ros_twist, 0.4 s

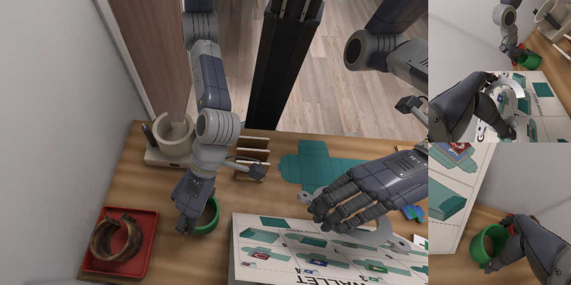R 504 -71 96, 0 0 -100, 98 -18 0, 96, tips 15 -11 123, 23 104 125, 6 105 126, -10 40 66, -21 39 60. L 447 195 251, 44 -2 -90, -41 88 -22, 96, tips 15 23 118, 21 -110 122, 4 -110 123, -13 -106 122, -27 -101 104. Base. Camera 605 14 640, -46 -19 -86, -35 94 -2

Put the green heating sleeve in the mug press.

right_twist: {linear: {x: 0.000, y: 0.000, z: 0.000}, angular: {x: 0.00, y: 0.00, z: 0.00}}
right_gripper: {position: 0.088}
right_thumb: {thumb_x: 0.000, thumb_y: 0.003, thumb_z: 0.000}
right_index: {index_x: 0.002, index_y: 0.005, index_z: 0.000}
right_middle: {middle_x: 0.000, middle_y: -0.009, middle_z: -0.003}
right_ring: {ring_x: 0.000, ring_y: 0.000, ring_z: 0.000}
right_little: {little_x: 0.000, little_y: 0.000, little_z: 0.000}
left_twist: {linear: {x: 0.000, y: 0.000, z: 0.000}, angular: {x: 0.00, y: 0.00, z: 0.00}}
left_gripper: {position: 0.096}
left_thumb: {thumb_x: 0.000, thumb_y: 0.000, thumb_z: 0.000}
left_index: {index_x: 0.000, index_y: 0.000, index_z: 0.000}
left_middle: {middle_x: 0.000, middle_y: 0.000, middle_z: 0.000}
left_ring: {ring_x: 0.000, ring_y: 0.000, ring_z: 0.000}
left_little: {little_x: 0.000, little_y: 0.000, little_z: 0.000}
cmd_vel: {linear: {x: 0.000, y: 0.000}, angular: {z: 0.000}}
